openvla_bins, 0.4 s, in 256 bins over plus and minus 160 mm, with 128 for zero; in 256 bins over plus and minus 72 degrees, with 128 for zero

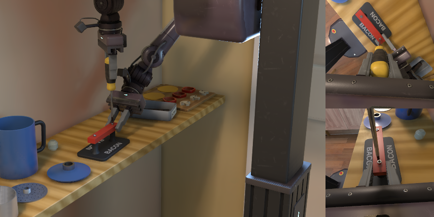R -149 54 1632, -36 77 -53, -91 -14 40, 25. L -150 -102 1569, 0 94 34, -35 -31 88, 28. Base. Camera 1500, 1 -94 -33

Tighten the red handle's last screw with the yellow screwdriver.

128 128 128 128 128 128 1 127 128 128 128 48 100 0 128 128 128
